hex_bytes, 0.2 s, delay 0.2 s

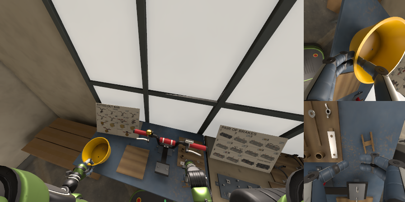R 234 843 161, 2 100 0, -16 1 -99, 22, tips 0 -20 130, 12 19 131, -12 19 131. L -418 813 199, 2 86 51, -1 -51 86, 0, tips 0 7 144, 12 -6 146, -12 -7 145. Base. Camera 1703, 0 69 72, 100 0 0

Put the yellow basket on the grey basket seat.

7F88277E87F77ED7D7D318008008008008008008008008005EA8E08488AC61EA0AFFF800800800800800800800800800800800800
